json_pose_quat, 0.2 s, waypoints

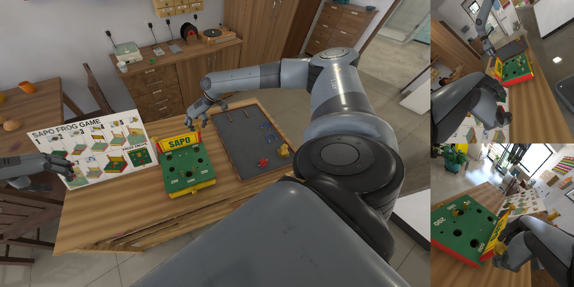R 566 -240 1053, 1 0 -100, 28 96 0, 33, tips 17 22 124, 26 71 125, 6 72 125, -13 40 67. L 514 256 1158, -2 0 -100, -17 98 0, 35, tips 17 -21 123, 26 -72 125, 6 -73 124, -15 -73 121. Base. Head -33 54. Camera 111 -40 1596, 49 -32 -81, -55 -84 0
{"right": {"position": [0.566, -0.240, 1.053], "rotation": [0.005, 0.142, 0.990, 0.000], "gripper": 0.033, "thumb": [0.017, 0.022, 0.124], "index": [0.026, 0.071, 0.125], "middle": [0.006, 0.072, 0.125], "ring": [-0.013, 0.040, 0.067]}, "left": {"position": [0.514, 0.256, 1.158], "rotation": [0.009, 0.087, -0.996, 0.001], "gripper": 0.035, "thumb": [0.017, -0.021, 0.123], "index": [0.026, -0.072, 0.125], "middle": [0.006, -0.073, 0.124], "ring": [-0.015, -0.073, 0.121]}, "base": [0.000, 0.000, 0.000], "head": [-0.579, 0.945]}

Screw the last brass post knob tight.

{"right": {"position": [0.565, -0.239, 1.052], "rotation": [0.004, -0.063, 0.998, -0.001], "index": [0.025, 0.072, 0.125], "ring": [-0.013, 0.041, 0.066]}, "left": {"position": [0.515, 0.256, 1.157], "ring": [-0.015, -0.072, 0.121]}, "base": [0.000, 0.000, 0.001], "head": [-0.578, 0.945]}
